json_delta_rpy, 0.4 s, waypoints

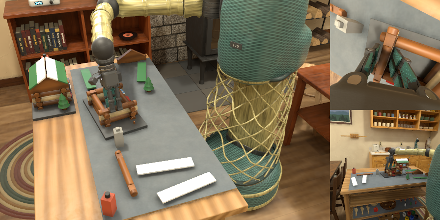R 785 -203 95, 9 23 -97, -36 -90 -25, 36. Base. Camera 1498 678 851, -62 -53 -57, -65 76 -1

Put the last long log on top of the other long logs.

{"arm": {"position": {"x": 2.8, "y": 0.5, "z": 50.0}, "rotation": {"roll": -0.6, "pitch": 0.1, "yaw": 3.5}}, "base": {"forward": 0.1, "left": 0.0, "turn_left": 0.0}}
